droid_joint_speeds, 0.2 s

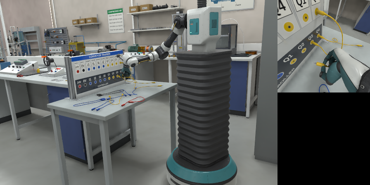R joints -2 44 84 10 -91 158, 329 -633 878, 42 -30 -86, -82 -52 -22, 0, tips 17 35 106, 18 56 108, 6 45 63, -10 43 56, -22 42 51. Torso joints 432. Base. Camera 1356 1169 1256, -54 -81 -25, -82 57 -6

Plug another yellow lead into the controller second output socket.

[0.79, -0.19, -1.01, 0.01, -0.07, -0.18, 1.00, 0.000, 0.000, 0.000, 0.000, 0.000, 0.000, 0.000, 0.000, 0.000, 0.000, 0.000, 0.000, 0.000, 0.000, 0.000, 0.000, 0.000, 0.000, 0.00]
